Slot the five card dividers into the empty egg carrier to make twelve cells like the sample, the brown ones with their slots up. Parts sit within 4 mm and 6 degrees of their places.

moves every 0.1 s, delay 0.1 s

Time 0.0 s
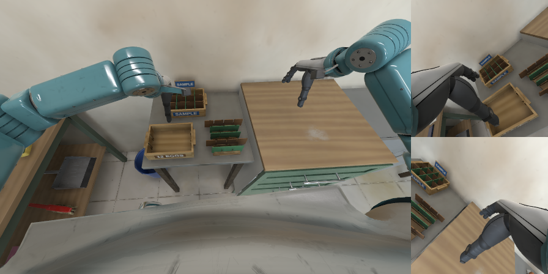C559 R574587349500600500488500599096t515488623i521606624m504606625e619570274 L469592337500600500512500401096t515512623i521394624m504394625e403557290

hold
R500503500 L500503500e501508499
R500509500e501507500 L500509500e504523498
R500517500e502513501 L500517500e507538498
R500524501e503519500 L500523501e508545497
R500528501e503521499 L500528501e508547496
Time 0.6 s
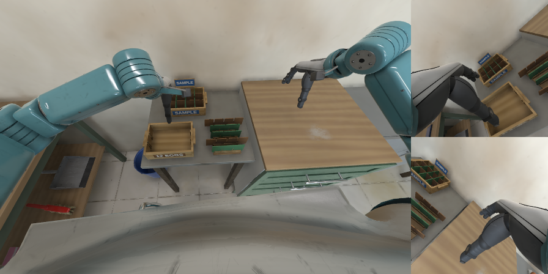C559 R575587348500600500488500599096t515488623i521606624m504606625e620569273 L469593336500600499512499401096t515512623i521394624m504394625e404561289

R500526500e503520499 L500527500e507542497
R500522500e502519501 L500523499e506536499
R500520500e502519501 L500520500e506533500
R500520500e502518501 L500520500e506533500
R500521500e503518501 L500521500e508535499
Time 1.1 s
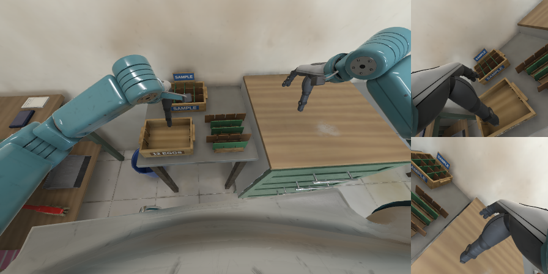C559 R575589346500600500488500599096t515488623i521606624m504606625e622568270 L470594334500600500512500401096t515512623i521394624m504394625e408571285

R500519500e503517501 L501520500e509536499
R500514499e503515503 L500514500e511534501
Re503507502 Le511524500
L500501499
hold
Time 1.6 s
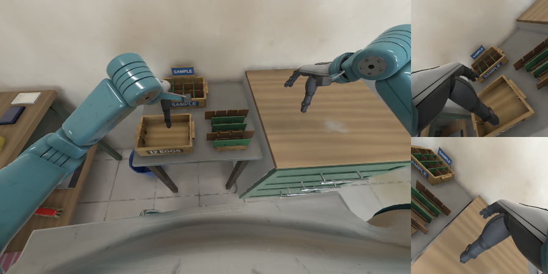C559 R575586343500600500488500599096t515488623i521606624m504606625e624567269 L470592331500600500512500401096t515512623i521394624m504394625e413579282

hold
hold
R492504504t500502501i500498501m500498500 L491499500
R482508508501501500500t500507501i500493501m500492500 L480496498
R468514514t500511501i500489501m500488500 L464493496e468492488
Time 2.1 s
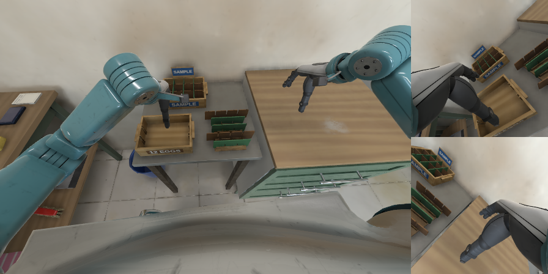C559 R573588344500600500488500599096t515489623i521604625m504605625e622567270 L467592331500600500512500401096t515512623i521394624m504394625e412579282

R457520518502501500500t500512500i500487500m500488500 L452491494e455485482
R452522520503501500500t500512500i500489500m500488500 L446490494e452484475
R452523520503501500500t500512500i500489500m500488500 L445489493
R453525519502501500500t500514500i500488500m500488500 L446489493
R454527519502501501500t500513500i500489500m500488500 L446489494
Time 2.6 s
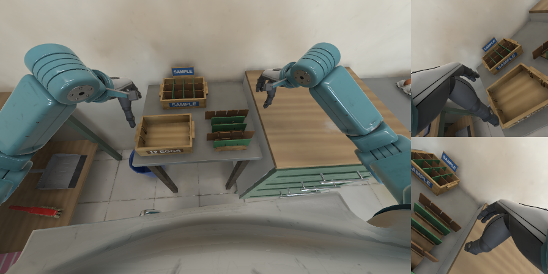C559 R550598354500600504490496599062t515508624i521585626m504585625e606579283 L442586328500600500512500401096t515512623i521394624m504394625e392573271

R456530519503501501500t500511500i500488500m500488500 L446490494
R458533518503502500500t500509500i500488500m500488500 L446490493
R463535515503502500500t500509500i500487500m500488500 L448490494
R470536512t500509500i500494500m500495500 L452490495
R483531507502501501500t500505500i500495500m500495500 L465493496
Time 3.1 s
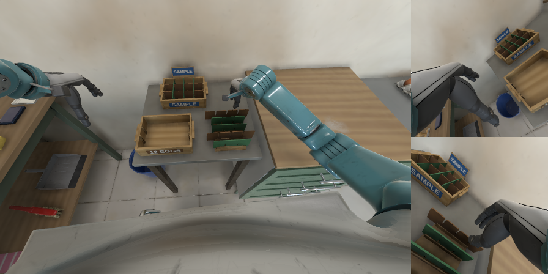C559 R528615363500600507493493599027t515524624i521566626m504567626e586588290 L414581324500600500512500401096t515512623i521394624m504394625e375564251

R493522503t500504500m500497500 L478495497
R499512501t500501499i500497499m500498499 L490498499
Rt501509498i500494498m500497499
Rt500501500i500499500m500499500
Rt500505499i500497500m500498500 L500500500
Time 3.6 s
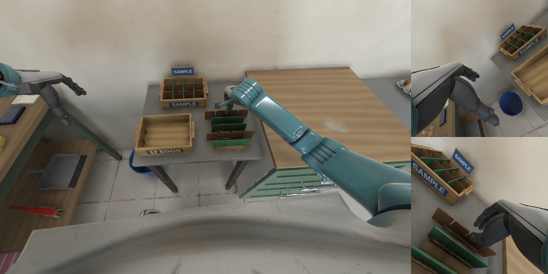C559 R525623364499600509494491599014t516532623i521560624m504563625e581591288 L405579323500600500512500401096t515512623i521394624m504394625e370558243

R500502500t499498501i500501501
R500512500t500502501i500496500m500496500
R500522499500499499500i500496500m500496500
R500522499t500504500i500495500m500496500
R500515500t500505500i500495500m500496500
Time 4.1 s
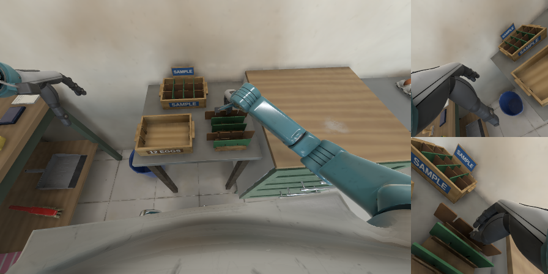C559 R525629364500600509493491599009t515534625i521556625m504558625e581593287 L405579323500600500512500401096t515512623i521394624m504394625e370558243

R500507500t500505500i500495500m500496500
Rt500505500i500496500m500496500
Rt499500500i500499500m500495500
Rt500503499i500497499m500501500
Rt501508497i499494498m500500499
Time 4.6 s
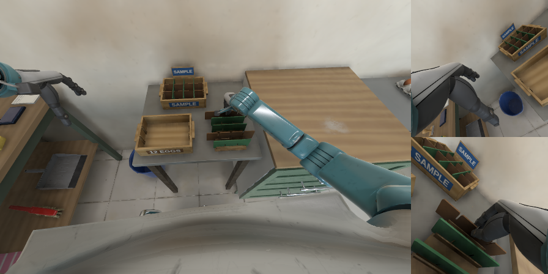C559 R525631364500600509493491599001t515537625i521553626m504553625e581594286 L405579323500600500512500401096t515512623i521394624m504394625e370558243

R500499500t501513496i499492497m500499499
R500491500t501512496m500497499
R500479500t501512496i499491496e504493507
R500464500e505489511
R497453500e500487515
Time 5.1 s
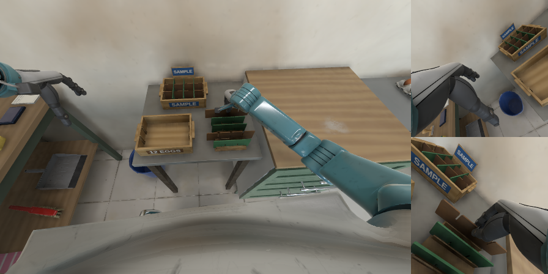C559 R525625364500600509493491599000t515539624i521552626m504554625e581592287 L405579323500600500512500401096t515512623i521394624m504394625e370558243

R482457495m500497498e487490516
R465469490500500499500e474494516
R453484487
R448494485
R447500484500500499500
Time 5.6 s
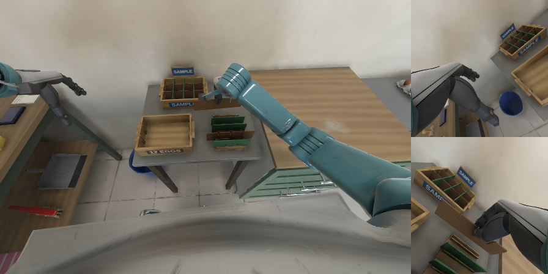C559 R510609360501600509493491599000t515539624i520552625m504553625e573588294 L405579323500600500512500401096t515512623i521394624m504394625e370558243

R447501485
R446501485500500499500
R446502484500500499500e456492503
R446501484500500499500e461483508
R447501485e463476511
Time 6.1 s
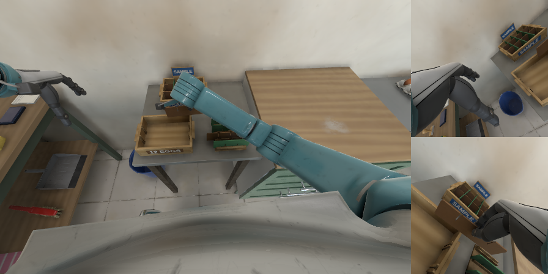C559 R482610351503600509493491599000t515539624i520552625m504553625e549587296 L405579323500600500512500401096t515512623i521394624m504394625e370558243

R447503485500500499500e462472510
R450506485e462471506
R462508489e470477502
R476508493e481486500
R490506497500500500500e491494500
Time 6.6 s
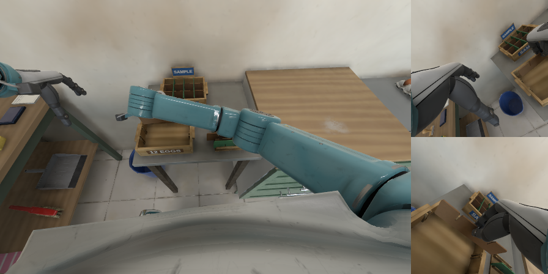C559 R458613344505599509493491599000t515539624i520552625m504553625e530574300 L405579323500600500512500401096t515512623i521394624m504394625e370558243

R497502499
hold
hold
R500504500499501501500
R500507501498503502500e499498501
R500508501e499496502
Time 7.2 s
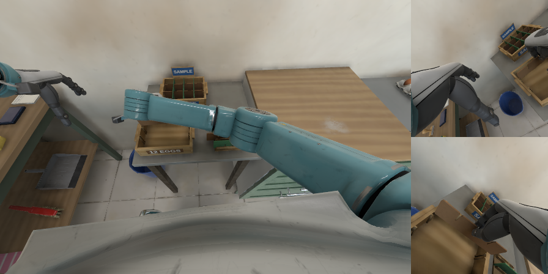C559 R456614344504600509494491599000t515539624i520552625m504553625e528572299 L405579323500600500512500401096t515512623i521394624m504394625e370558243

R500508501499501500500e500496502
R499507500499500501500e500498502
R498505500500500502500e501498502
R500506500500500503500e504499503
R502508500500500503500e507501503
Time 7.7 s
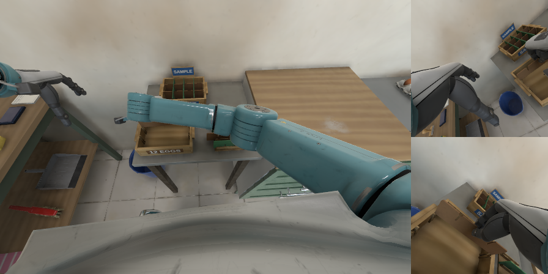C559 R455618344502600507496493600000t515539624i520552625m504553625e528571300 L405579323500600500512500401096t515512623i521394624m504394625e370558243

R501506500
hold
hold
hold
R500512500500500501500e501501500
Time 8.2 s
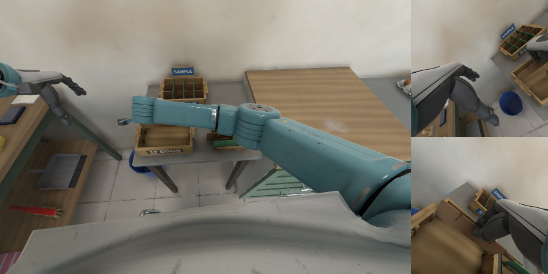C559 R456620344500600507496493600000t515539624i520552625m504554625e529571301 L405579323500600500512500401096t515512623i521394624m504394625e370558243

R501523500e500502499
R501525500e499504497
R500521500e497505495
R500515500
R500509500
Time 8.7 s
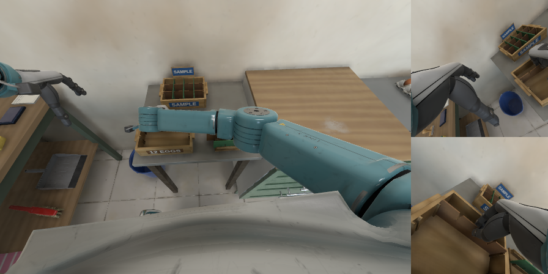C559 R456631344499600507496493600000t515539624i520552625m504554625e529573300 L405579323500600500512500401096t515512623i521394624m504394625e370558243

R501504500
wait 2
Rt501508497i500493498
R500500500t500503499i500498499m500499499
Rt500499500i500501500m500501500
R500499500t500499500m500501500
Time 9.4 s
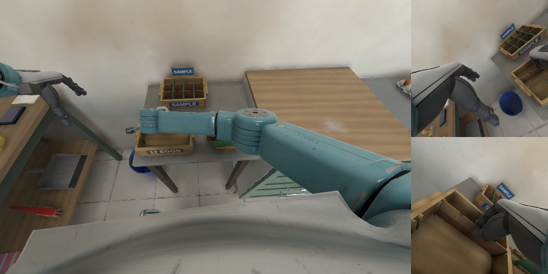C559 R456632344499600507496493600000t515539624i521553626m504554624e529574299 L405579323500600500512500401096t515512623i521394624m504394625e370558243

R501498500t500498500i500502500m500502500
R501495500t500498500i500502500m500503500
R501484500t500494500i500507500m500506500
R505473500i500508500m500506501
R519469498e525491517
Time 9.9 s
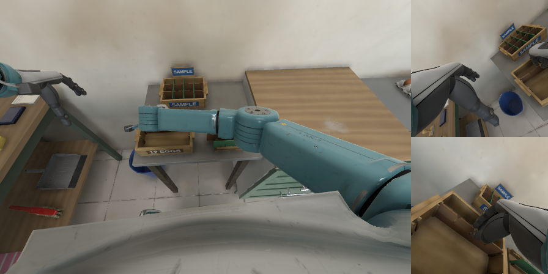C559 R456627344499600507496493600010t515534624i521558626m504559625e529573300 L405579323500600500512500401096t515512623i521394624m504394625e370558243

R536473495t501498500m500502500e540491521
R548484493m500501500e551496517
R554493492e554502510
R555500492500499499500t500499500e556504505
R555502492e555503501
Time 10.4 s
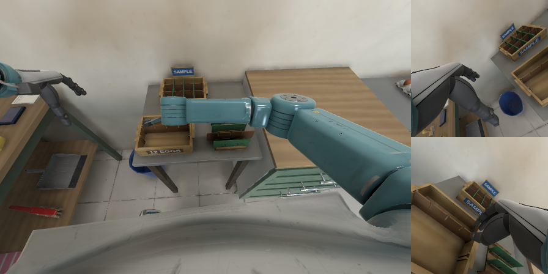C559 R478617341498600508496492600016t515531624i521563626m504562625e550570308 L405579323500600500512500401096t515512623i521394624m504394625e370558243

R556503492e555501497
R556503492500500499500e555499493
R555503492e554497489
R554503492e554495485
R554506492500499500500e553493481
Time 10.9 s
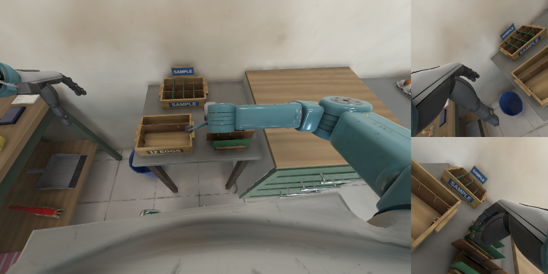C559 R507618337499600509495491599017t515531624i521563626m504562625e580570306 L405579323500600500512500401096t515512623i521394624m504394625e370558243

R551509493e549493478
R538512495e534496481
R522513496500500499500e519499487
R509509498
R503503500
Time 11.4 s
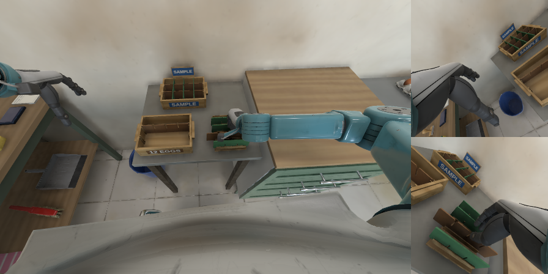C559 R527624334499600509494491599017t515531624i521563626m504562625e601568296 L405579323500600500512500401096t515512623i521394624m504394625e370558243

hold
hold
R500510501t500502500i500496500m500497500
R500520501t500505500i500494500m500495500
R500520500500499500500i500494500
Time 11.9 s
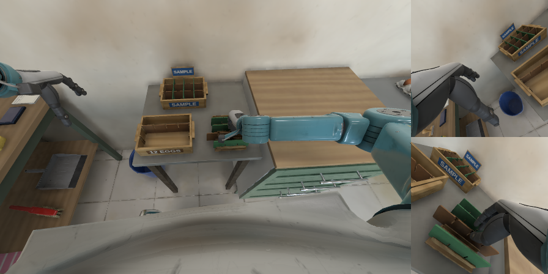C559 R527627334500600509494491599014t515532624i521561626m504561625e601569296 L405579323500600500512500401096t515512623i521394624m504394625e370558243

R500513500t500504500i500493500m500495500
R500507500t500504500i500493500m500495500
Rt500504500m500495500
Rt500504500m500495500
Rt500502499i500495498m501499499
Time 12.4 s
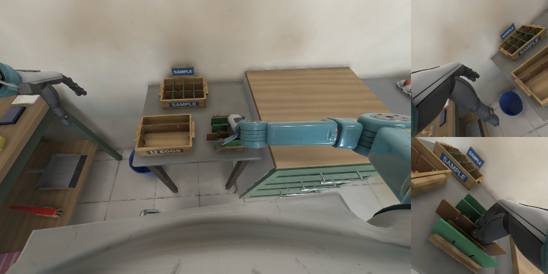C559 R527632334499600509493491599001t515537625i521553626m504553626e601572294 L405579323500600500512500401096t515512623i521394624m504394625e370558243

Rt501506497i500493497m501499498
R500498500t501511496i499491497m501498498
R500490500t501512496m500498499
R500480500
R500465500i500491496e503484508
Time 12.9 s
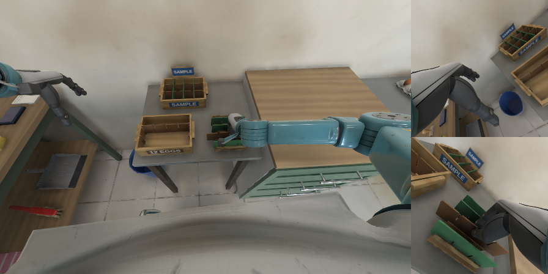C559 R527629334499600509493491599000t515538624i520551626m504552624e601571295 L405579323500600500512500401096t515512623i521394624m504394625e370558243

R497455500e500479512
R483458500
R466468499500500499500
R453483498
R447494498500500498500e444507522
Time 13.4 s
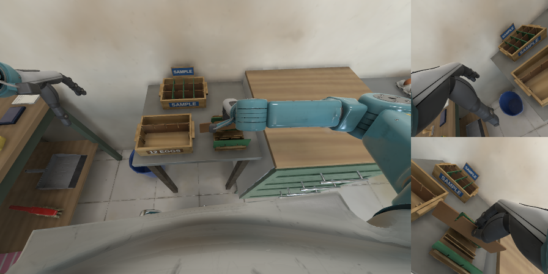C559 R517610334500600509493491599000t515538624i522551625m504553625e596564302 L405579323500600500512500401096t515512623i521394624m504394625e370558243

R445500497e442506518
R445500497e442505513
R446501497500500499500e443505507
R446501497e443502503
R445501497e444500499
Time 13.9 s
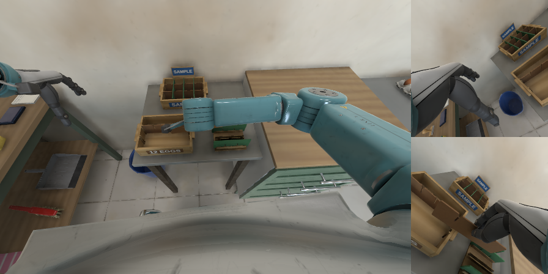C559 R489610332503600509493491599000t515538624i522551625m504553625e565568310 L405579323500600500512500401096t515512623i521394624m504394625e370558243

R445502497501500499500e445499495
R446503497e446498490
R449505497t503511496m500497498e450497487
R462508498500500500500
R476509499
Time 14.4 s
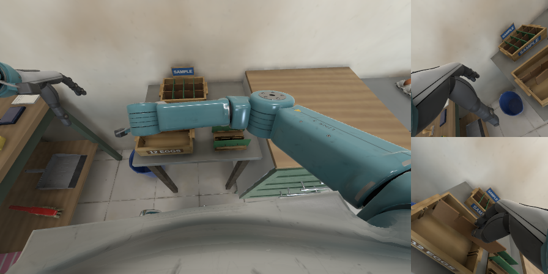C559 R461611331505599509493491599000t516538624i522551625m504553625e536567306 L405579323500600500512500401096t515512623i521394624m504394625e370558243

R489507500
hold
hold
hold
R501502501500503501500
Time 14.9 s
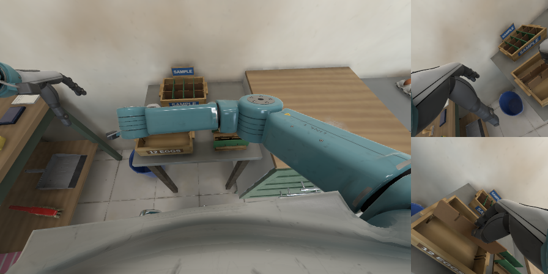C559 R457614331505599509493491599000t516538624i522551625m504553624e530567303 L405579323500600500512500401096t515512623i521394624m504394625e370558243

R502503502501506501500
R501504501
R500506500
R500507500
R500508500
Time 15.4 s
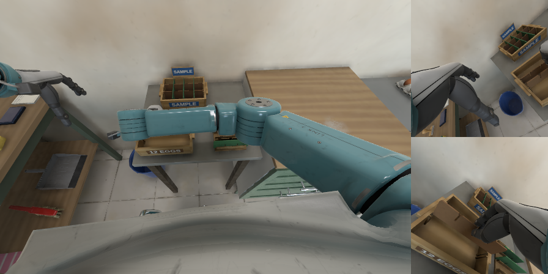C559 R457616331504599510499490600000t516538624i522551625m504553624e529568302 L405579323500600500512500401096t515512623i521394624m504394625e370558243

R499506500
R498505500499500502500
R499506500499500503500
R502508500500500503500
R502506499500500502500
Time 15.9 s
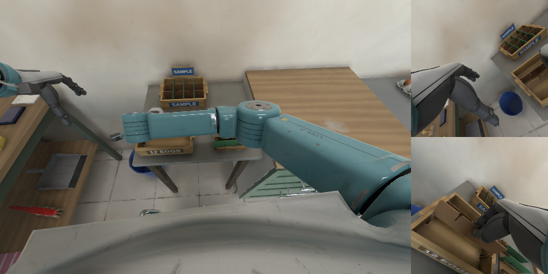C559 R457619331502600509499491600000t516538624i522551625m504553624e530570302 L405579323500600500512500401096t515512623i521394624m504394625e370558243

R501503500
hold
hold
R500510500500500501500
R500521500
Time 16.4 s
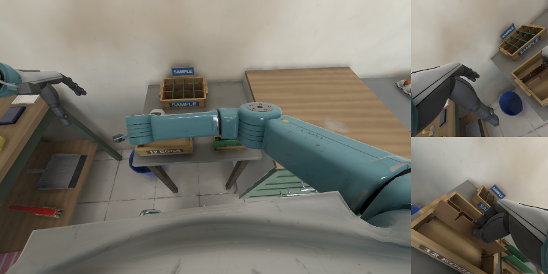C559 R457621331500600509499491600000t516538624i522551625m504553624e531571302 L405579323500600500512500401096t515512623i521394624m504394625e370558243

R501525500e500508495
R500521500e499506496
R500515500e499504496
R500509500e499503497
R500504500
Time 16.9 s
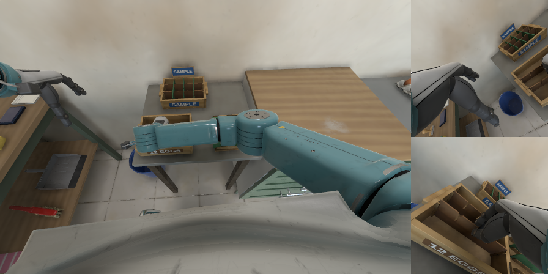C559 R457632331499600509499491600000t516538624i522551625m504553624e531575299 L405579323500600500512500401096t515512623i521394624m504394625e370558243

hold
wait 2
R500500500t501506499i499496499m500499500
Rt500500501i500499500m500499500
R500499500t500499500i500501500m500501500
Rt500498499i500501499m500502499
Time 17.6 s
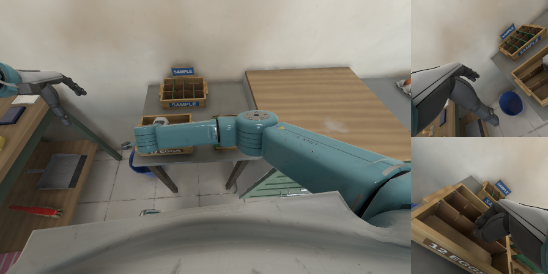C559 R457632331499600509499491600000t516538624i522552626m504553625e531575299 L405579323500600500512500401096t515512623i521394624m504394625e370558243

R501498501t500498499i500502499m500503499
R501494501t500497500i500503500m500503500
R501483500t500494500i500510500m500507501
R504473501
R519470506t500498501m500505501
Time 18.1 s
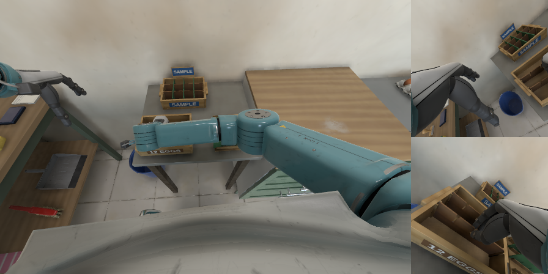C559 R457628331499600509499491600009t515534624i522556625m504558624e531574300 L405579323500600500512500401096t515512623i521394624m504394625e370558243

R535473512i499503500e536489520
R547483516500499500500e547492519
R551493518e552495514
R553500518500499499500
R553501518500499499500t500500499
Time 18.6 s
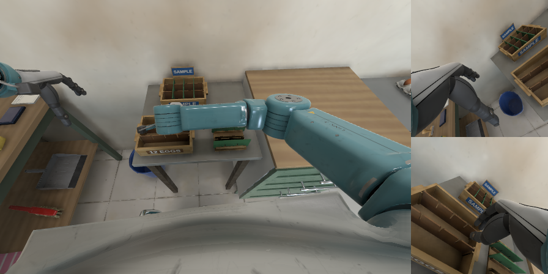C559 R476617337499600509498491600017t515531625i521563625m504563625e550570308 L405579323500600500512500401096t515512623i521394624m504394625e370558243

R553502518499499500500
R553502518499499500500t500499500e553492497
R553503518e551489494
R553503518500499499500e549490490
R552506518500498500500e546492487
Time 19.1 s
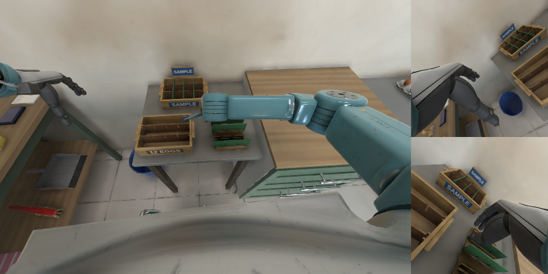C559 R504618347499600509496491600017t515531624i521563625m504563625e578567308 L405579323500600500512500401096t515512623i521394624m504394625e370558243

R549509517e541493485
R537512512e528496488
R522512507500500499500
R510509503
hold
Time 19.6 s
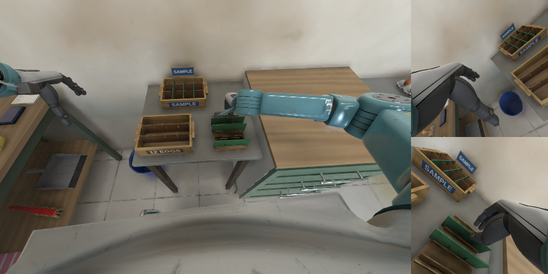C559 R525623354499600509494491599018t515531625i521563625m504563625e596564302 L405579323500600500512500401096t515512623i521394624m504394625e370558243

hold
hold
R498510499t500506500i500496500m500495500
R497519499500499501500
R497520499t500506500i500495500m500495500
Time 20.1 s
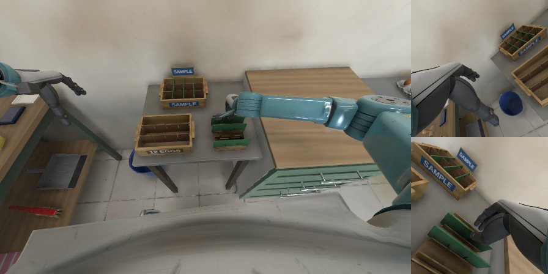C559 R526626354500600509494491599013t515533625i521561625m504560625e596565301 L405579323500600500512500401096t515512623i521394624m504394625e370558243

R498513500t500505500i500495500m500495500
R500507499t500505500i500495500m500495500
Rt500505500i500495500m500495500
Rt500501500i500495500m500499500
Rt500504498i500499499m500498499
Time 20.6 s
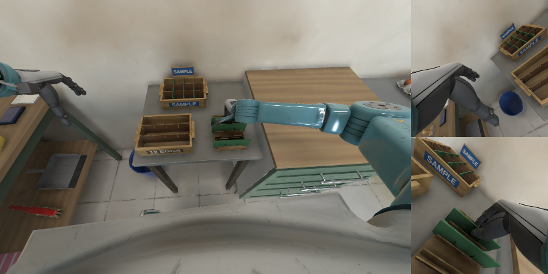C559 R525631354499600509493491599000t516539625i521555626m504554626e595568300 L405579323500600500512500401096t515512623i521394624m504394625e370558243

Rt500509497i500497498m500497498
R500499501t501514495i500495497m500496498
R500490501i499493498
R500479500m501495498
R500464500500496500500e508481504
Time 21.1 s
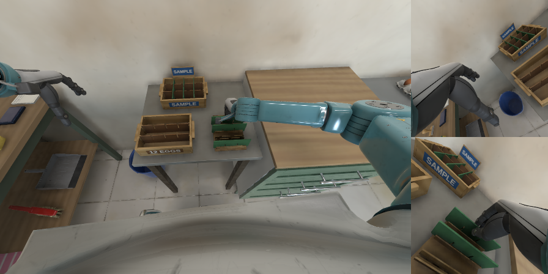C559 R525628354499600509493491599000t515541624i521554625m504554626e595568300 L405579323500600500512500401096t515512623i521394624m504394625e370558243

R497454500501491499500i500493497e510474505
R483457496501484499500
R465470491500477499500
R453484489501473499500
R448494489501472499500e477495514
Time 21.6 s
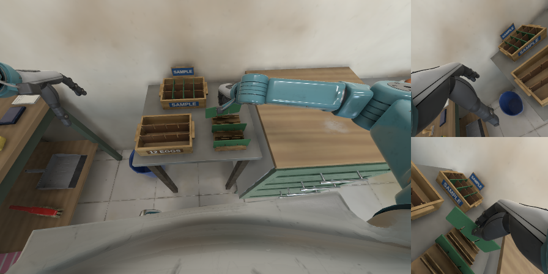C559 R515610352498600510466490594000t516541624i521554625m505554626e597558304 L405579323500600500512500401096t515512623i521394624m504394625e370558243

R446500488501472499500e472496515
R446500488501472500500e470496514
R446501488501472500500e467496513
R446500488501472500500e464494513
R446501487501472499500
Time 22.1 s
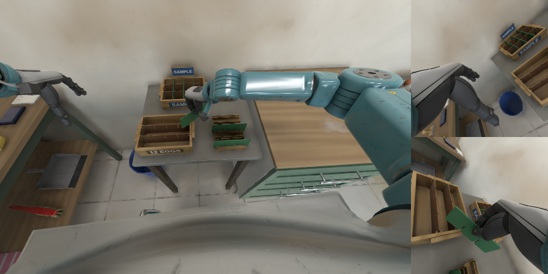C559 R487610346494599510424489565000t516541624i521554625m505554626e582556311 L405579323500600500512500401096t515512623i521394624m504394625e370558243

R447501488501473499500
R447501488501473500500
R446501488501472500500
R447503489501472499500
R449504489501474499500
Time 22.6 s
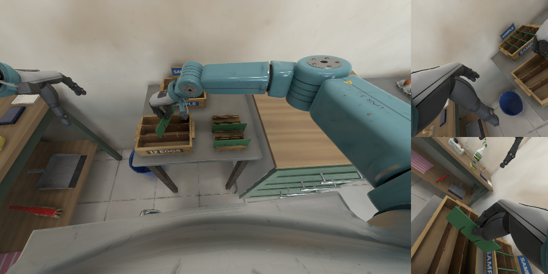C559 R458610339492599507402490520000t516541624i521554625m505554626e558553315 L405579323500600500512500401096t515512623i521394624m504394625e370558243

R461507491501480500500
R475508494501486500500
R489506498501493500500
hold
hold
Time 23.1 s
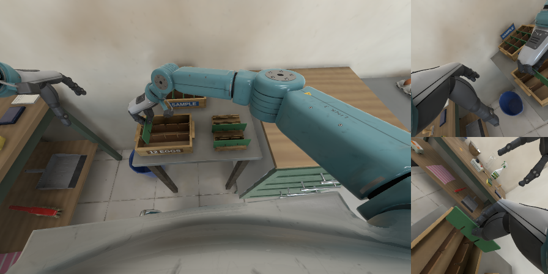C559 R443613335491599506401491493000t516541624i521554625m505554626e537557310 L405579323500600500512500401096t515512623i521394624m504394625e370558243

hold
hold
R501504500501498501500
R502509499502496502500
R502513499501496501500
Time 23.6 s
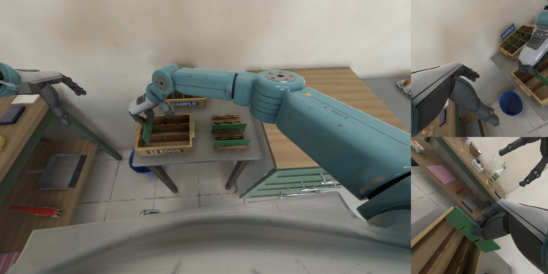C559 R444614335490599507401490491000t516541624i521554625m505554626e537557310 L405579323500600500512500401096t515512623i521394624m504394625e370558243

R501513500
R500509500499500500500
R500506499498500500500
R500506501496500499500
R500510502495500499500
